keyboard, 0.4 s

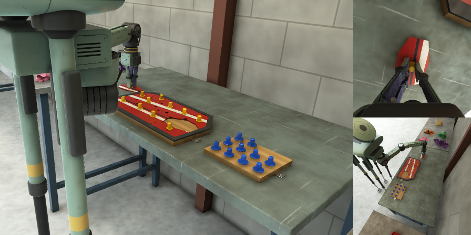R -195 420 1448, 0 100 0, -50 0 -87, 12. Base. Camera 446, 2 37 93, 100 -6 0

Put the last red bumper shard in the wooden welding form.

> d2 r27 s4 x12
